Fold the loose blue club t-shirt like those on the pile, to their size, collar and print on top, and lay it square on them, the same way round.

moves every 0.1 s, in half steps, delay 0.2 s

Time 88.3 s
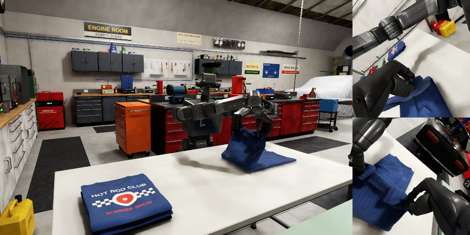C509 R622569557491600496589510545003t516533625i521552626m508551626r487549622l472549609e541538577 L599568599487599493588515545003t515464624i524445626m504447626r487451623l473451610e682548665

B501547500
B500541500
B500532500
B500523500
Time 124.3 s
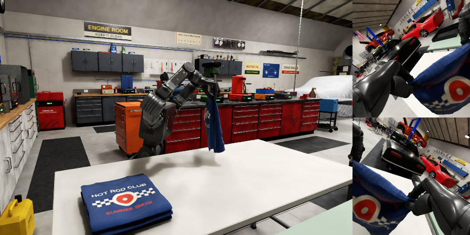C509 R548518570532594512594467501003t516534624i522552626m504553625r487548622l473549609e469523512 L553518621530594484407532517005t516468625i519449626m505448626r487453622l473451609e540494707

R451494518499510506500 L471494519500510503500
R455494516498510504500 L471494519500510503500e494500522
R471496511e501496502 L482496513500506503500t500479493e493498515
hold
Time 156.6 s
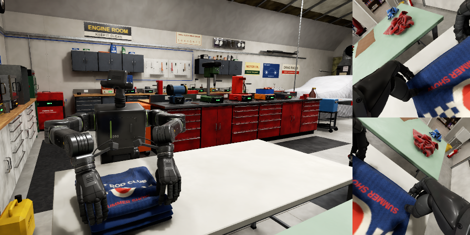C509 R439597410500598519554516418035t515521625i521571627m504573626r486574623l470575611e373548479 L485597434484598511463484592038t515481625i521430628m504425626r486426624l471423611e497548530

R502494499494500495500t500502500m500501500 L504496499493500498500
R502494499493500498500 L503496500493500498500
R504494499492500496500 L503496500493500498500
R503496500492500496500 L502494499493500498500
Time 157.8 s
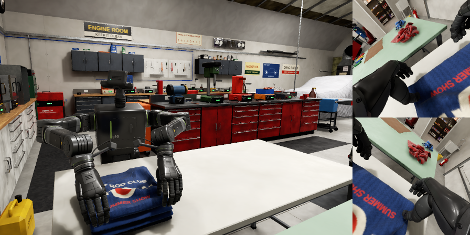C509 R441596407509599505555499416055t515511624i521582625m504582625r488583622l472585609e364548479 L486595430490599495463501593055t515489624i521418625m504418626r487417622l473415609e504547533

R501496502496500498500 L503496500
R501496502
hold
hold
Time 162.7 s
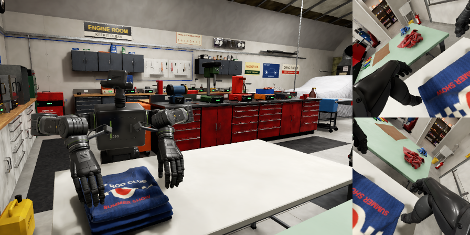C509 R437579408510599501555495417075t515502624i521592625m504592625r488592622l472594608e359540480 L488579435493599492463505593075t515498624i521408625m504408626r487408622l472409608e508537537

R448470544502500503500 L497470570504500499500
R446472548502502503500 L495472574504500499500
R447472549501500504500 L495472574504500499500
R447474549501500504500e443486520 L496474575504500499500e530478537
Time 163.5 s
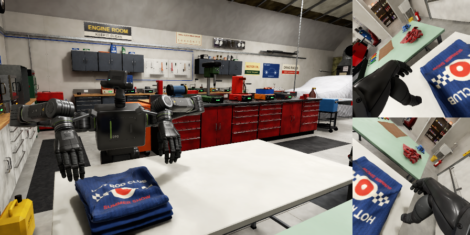C509 R416569425506600502555498416075t515502624i521592625m504592625r488592622l472594608e334534486 L486568462495600496463502593075t515498624i521408625m504408626r487408622l472409608e522528553

R456486542501500504500 L495486561504502499500
R458484544501500504500 L494486562504500499500
R458486544502498503500 L494488562504500499500
R458488544502498503500 L492488563504500499500
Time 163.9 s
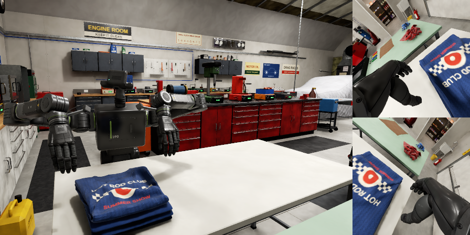C509 R406566434503600502554500416075t515502624i521592625m504592625r488592622l472594608e324533491 L484566474496600499463500593075t515498624i521408625m504408626r487408622l472409608e527526560

R456488545502500503500 L492488563504500499500
R457488546501500504500 L492490563503500498500e513488530
R457490546501500504500 L492490563503500498500e509486528
R457492546501500504500 L489492563504500499500e510486530
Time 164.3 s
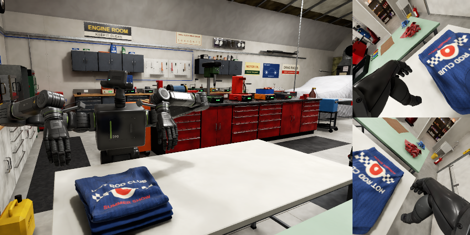C509 R397564442501600503555502416075t515502624i521592625m504592625r488592622l472594608e315535496 L483564487497600501463497593075t515498624i521408625m504408626r487408622l472409608e530524566

R457494546 L489494563504500499500
R460496544502500503500 L491496559
R474496529 L495498541
hold
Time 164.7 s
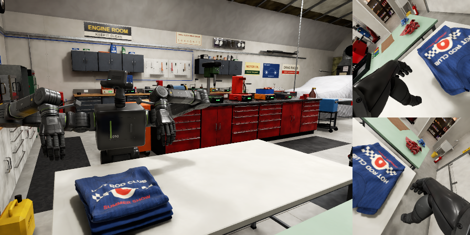C509 R388563451498600503555504416075t515502624i521592625m504592625r488592622l472594608e307537502 L481562500498600504463496593075t515498624i521408625m504408626r487408622l472409608e532522573

hold
hold
hold
R501498504 Lt505498501i501497500m500499500
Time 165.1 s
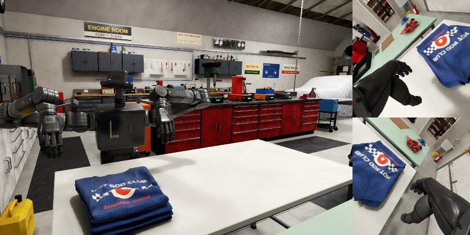C509 R384562455498600504555505416075t515502624i521592625m504592625r488592622l472594608e304538504 L480562505498600504463496593075t515498624i521408625m504408626r487408622l472409608e533522575

Lt531480500i501488498m500490500r500496500l500499500
Lt553454487i503468488m500469497r499481497l498494498
Lt551430468i505458478m500456489r497469492l493482491
Lt519422454i505464476m500453478r496456479l490475484
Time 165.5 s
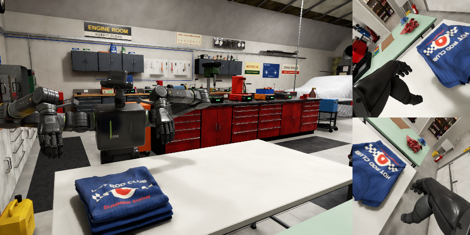C509 R384562455497600504555505416075t515502624i521592625m504592625r488592622l472594608e304538504 L480562505498600504463495593074t524494626i521404625m504406626r487407622l472409608e533522575

Lt489438460m500473484r496467480l491477482
Li501491492m500487490
Lt486488494i500496496m500494494r499493493
Lt493497499l498496496
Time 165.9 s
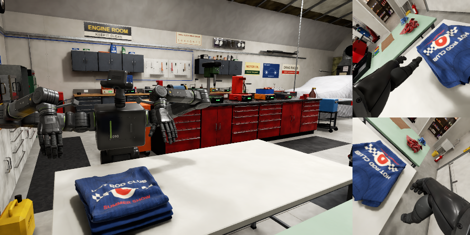C509 R384562455497600504555505416075t515502624i521592625m504592625r488592622l472594608e304538504 L480562504498600504463495593038t571410582i526361601m504353608r483362605l463385594e533522575

Rt505502501i500503500 Lt497499500i500498498
Rt532521500i501512498m500510501r500504500 Li500498497
Rt553547487i503531488m500530497r498519497l498505498
Rt551570468i505543477m500544489r497530492l494513493 Ll500500499
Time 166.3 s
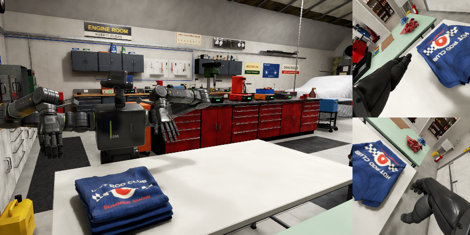C509 R384562455497600504555505416075t518503625i521594625m504592625r488592622l472594608e304538504 L480562504498600504463495593029t556396575i526358599m504347603r482355598l460377585e533522575

Rt518578454i504536477m501547478r495544479l490524483
Rt488561460i503520484m501528484r497533480l490524480 Ll500500499
Rt479534478i501508492m501513490r498519485l493517485
Rt490510494i501504496m500506495r499507493l497507492
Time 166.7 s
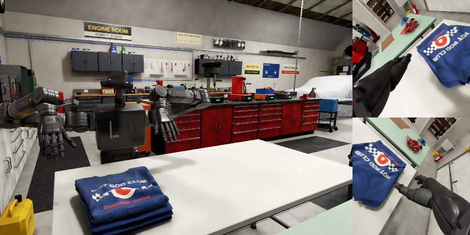C509 R384562455497600504555505416051t577570596i525635605m504636616r485624614l467605602e304538504 L480562504498600504463495593028t556396575i526359600m504347603r482355598l460377585e533522575

Rt494503499m500505495l499503496 Ll500500501
R492502503497494500500 L504504509497506500500
R481514504494482495500l499502497 L508516521493518498500
R472524506491474492500t499501499 L513526528489526498500
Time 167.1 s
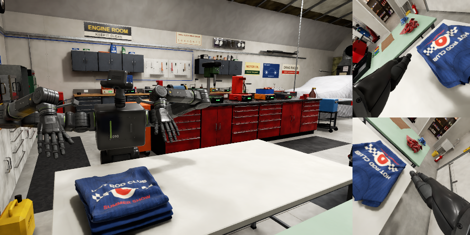C509 R384562455497600504555505416031t559602575i527644597m504652603r482645598l461620588e304538504 L480562504498600504463495593028t556396575i526359600m504347603r482355598l460377584e533522575

R468526507490470490500 L515530531487530500500
R468526504490470490500 L516528528487530500500
R470526503490472490500 L516530525487528500500
R473528500493474490500 L515530524487528500500
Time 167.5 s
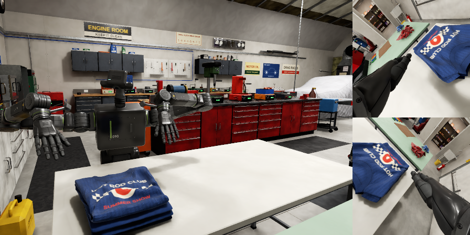C509 R379568455503600498569497428030t555604574i527644597m504653602r482645598l460622585e296546513 L482568509500600497481503598028t555396575i526359600m504347603r482355598l460377585e541530586

R473528500493474490500 L515530524487526500500
R474528499493474490500 L515530521488526501500
R474528499493474490500 L514532519488526501500
R477528499494474492500 L513530518488526501500
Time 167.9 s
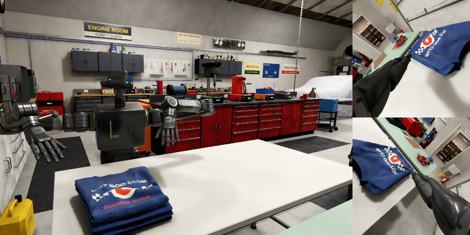C509 R374573455510599494580489441030t555604574i527644597m504653602r482645598l460622585e292550518 L485573513499599489498511599028t555396575i526359600m504347603r482355598l460377585e544537596

R479530498494474492500 L513530515488526501500
R483530497496474491500 L512530513491526502500
R485528496496474491500 L511532512491524502500
R486530498497476492500 L510532510491522502500
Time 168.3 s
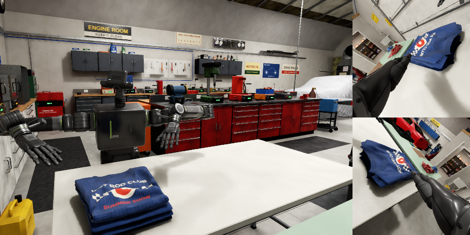C509 R369580454518598492589480460030t555604574i527644597m504653602r482645598l460622585e289553523 L488581516495598480519520596028t555396575i526359600m504347602r482355598l460377585e546547610

R489530498497476492500 L509532508491524502500
R493530500497476492500 L508532507492524503500
R494530499497476492500 L506532505492522503500
R497530500497478492500 L507532502492522503500
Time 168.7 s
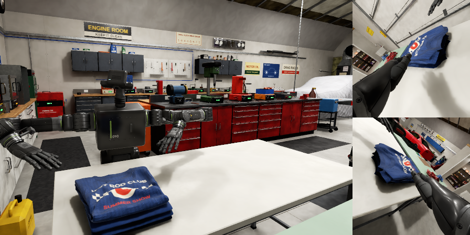C509 R366586453525597494593474474030t555604574i527644597m504653602r482645598l460622585e289554523 L489587518491597476533525591028t555396575i526359600m504347602r482355598l460377585e545550616

R499532498498478494500 L504532502492522503500
R500532497498478494500 L504532499492522503500
R502532496500478493500 L503532498492522503500
R501532494500480493500 L505532496495520504500
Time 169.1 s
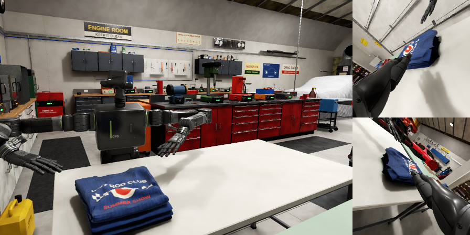C509 R366593453531595497595468493030t555604574i527644597m504653602r482645598l460622585e291554519 L490594518484595473548532582028t555396575i526359600m504347602r482355598l460377585e545554620

R502532493500480493500e518494467 L505534494495520504500
R503532490500480493500 L507534492494520505500
R504530489500480493500 L507532490494520505500
R504532489501480494500 L507532490494520505500e503508478
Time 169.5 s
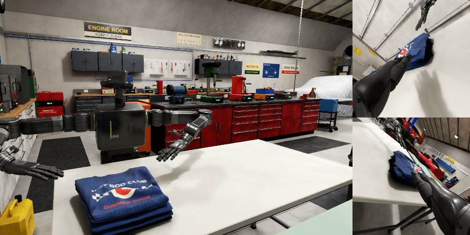C509 R366600452536593502593464505030t555604574i527644597m504653602r482645598l460622585e294554515 L490601517478594472557535574028t555396575i526359600m504347602r482355598l460377585e545555619

R503532488501480494500 L506532488494520505500
R505532486501482494500 L506532488494520505500
R505534486502482493500e538524460 L508534487495520506500
R507534485502482493500e540532460 L509534486496518505500
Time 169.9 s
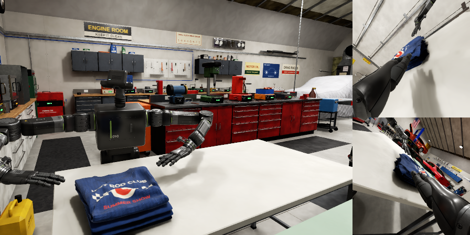C509 R367606450540591507590459518030t555604574i527644597m504653602r482645598l460622585e300554507 L491608515471591471566541563028t555396575i526359600m504347602r482355598l460377585e546558614

R507534485502482493500e543536461 L508534484496518505500
R506524488502486496500e536528471 L506526488498514504500
R504512495 L504512495
hold
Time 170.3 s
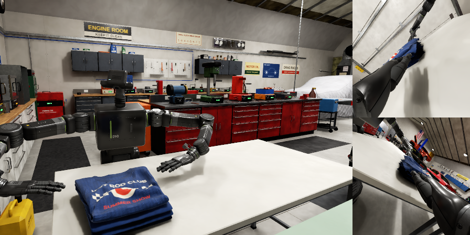C509 R368614447543589515584454529030t555604574i527644597m504653602r482645598l460622585e308560499 L493615511464589473572545553028t555396575i526359600m504347602r482355598l460377585e546563607

R498496504498500501500 L500498503499500498500
L500498503
R501498502 L498498501
R505500504 L494494499
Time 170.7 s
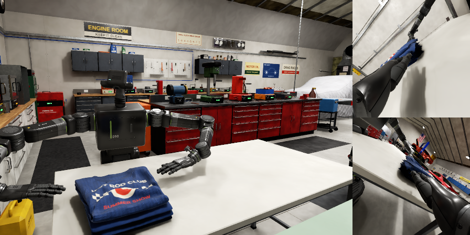C509 R369615446543589516583454531030t555604574i527644597m504653602r482645598l460622585e310562497 L493617511462589474573546550028t555396575i526359600m504347602r482355598l460377585e546564605

R510502507 L487490500
R512502509 L483486500
R514502509e498512504 L483488500
R513500508e498514504 L483490497
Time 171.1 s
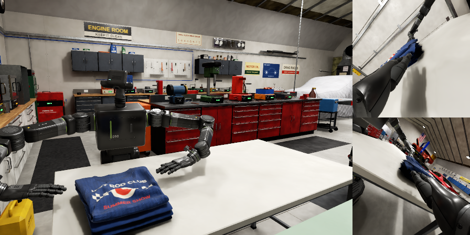C509 R370616446543589516583454531030t555604574i527644597m504653602r482645598l460622585e310562497 L491616510462589474573546550028t555396575i526359600m504347602r482355598l460377585e546564605

R513500508e498510504 L485492496
R513498508e498506501 L485494496
R514496509e497506502 L486498498
R513498510e496506505 L488500497
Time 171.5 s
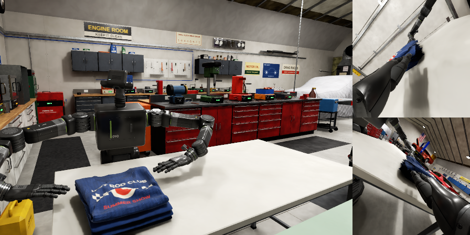C509 R373617448543589516583454531030t555604574i527644597m504653602r482645598l460622585e309564498 L488614509462589474573546550028t555396575i526359600m504347602r482355598l460377585e546563603

R512498509e498506504 L488498497
R513498508e500506503 L488496497
R514498509e500508500 L489498498
R513496508e498508501 L489498496
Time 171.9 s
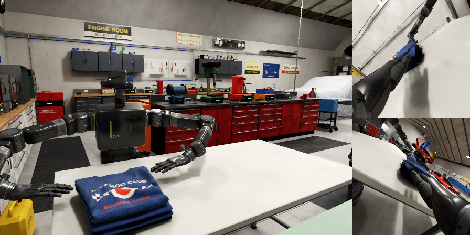C509 R375616449543589516583454531030t555604574i527644597m504653602r482645598l460622585e309565499 L485614508462589474573546550028t555396575i526359600m504347602r482355598l460377585e546563601

R512496509e498508501 L488498497
R513496508e500508503 L488498497
R513496508 L488498497
R513498510 L490500497
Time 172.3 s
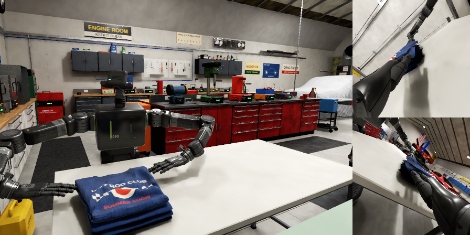C509 R378616451543589516583454531030t555604574i527644597m504653602r482645598l460622585e308566499 L483614507462589474573546550028t555396575i526359600m504347602r482355598l460377585e546564600

R514498509 L490498497
R513498508 L491498494
R513498508 L491498494
R512496509 L492500496
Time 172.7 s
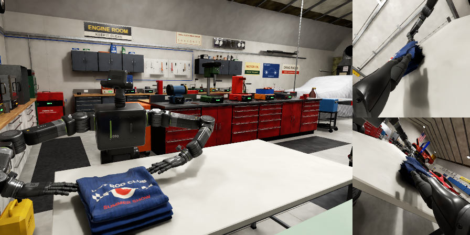C509 R381616452543589516583454531030t555604574i527644597m504653602r482645598l460622585e308567500 L481614506462589474573546550028t555396575i526359600m504347602r482355598l460377585e545564598

R512496509 L492498496
hold
R502498503
hold
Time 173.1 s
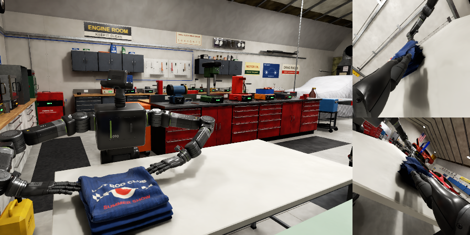C509 R383616453543589516583454531030t555604574i527644597m504653602r482645598l460622585e308567500 L479614505462589474573546550028t555396575i526359600m504347602r482355598l460377585e545564596

R501498502
hold
hold
hold
R500498500 L500500500
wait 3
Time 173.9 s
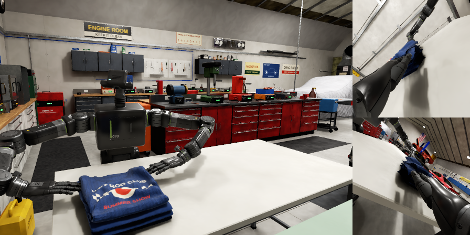C509 R383616453543589516583454531030t555604574i527644597m504653602r482645598l460622585e308567500 L479614505462589474573546550028t555396575i526359600m504347602r482355598l460377585e545564596

L500498503
R500498503
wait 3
R502498503
R506498505 L498498501
R509498506 L497498500
R509498506 L494498499
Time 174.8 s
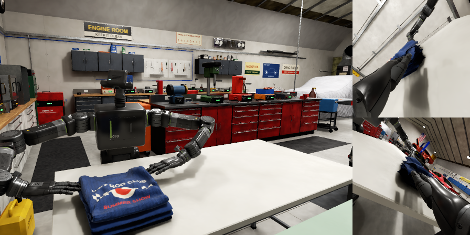C509 R384616453543589516583454531030t555604574i527644597m504653602r482645598l460622585e308567500 L479614505462589474573546550028t555396575i526359600m504347602r482355598l460377585e545564596

R510498507 L494498499
R512496509 L494498499
R513496508 L496498501
R512498506 L496500501
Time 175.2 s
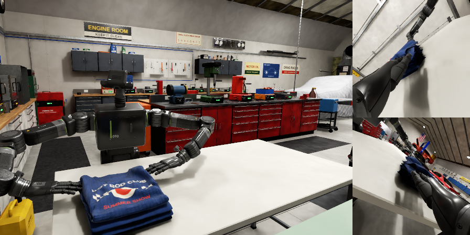C509 R385616454543589516583454531030t555604574i527644597m504653602r482645598l460622585e308567500 L478614504462589474573546550028t555396575i526359600m504347602r482355598l460377585e545564595

R510498507 L496500501
R510498507 L496498498
R509498506 L497498500
R508498507 L497498500
